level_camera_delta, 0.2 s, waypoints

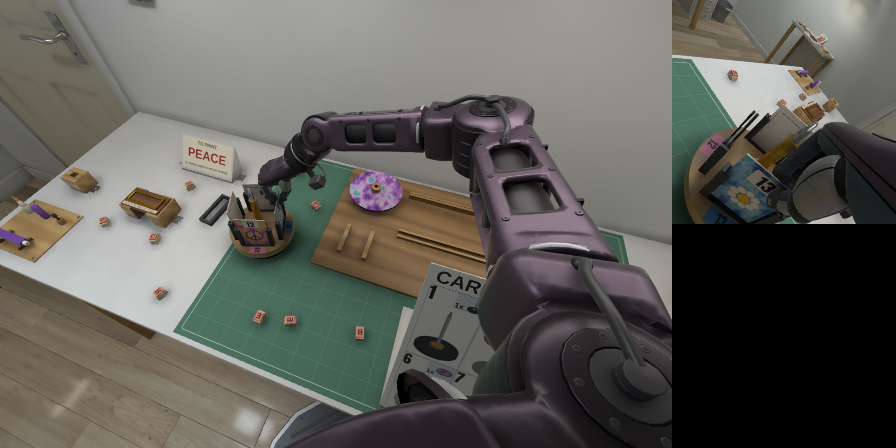R -128 503 429, -6 100 0, -100 -6 2, 0, tips 11 33 104, 20 43 105, 5 43 105, -9 35 48, -18 35 43. Base. Head -26 54. Camera 1428, 0 81 59, 100 0 0

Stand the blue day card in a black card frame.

R501501491500519500500t500507498i499497499m499496498r500500500l500500500 B500500500 E501500
